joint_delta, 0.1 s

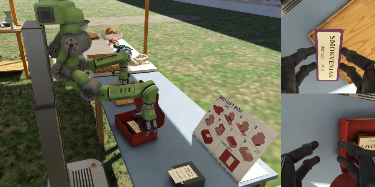R joints 30 -30 72 61 47 -131 -82, 394 -380 126, 0 0 -100, -17 99 0, 36, tips 18 -26 146, 18 26 147, -18 26 147, -18 -26 146. L joints -4 -38 78 62 45 -128 -74, 418 175 125, 0 1 -100, 56 83 1, 47, tips 18 32 146, 18 -31 146, -18 -31 146, -18 31 146. Torso joints 779. Base. Camera 2 -1298 848, 32 84 -45, 94 -34 3

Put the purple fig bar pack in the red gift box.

R501496505498499502498501t500500500i500500500m500500499r500500500 L393500500503508499509486t500487497i500520495m500519495r500480495 B500500500
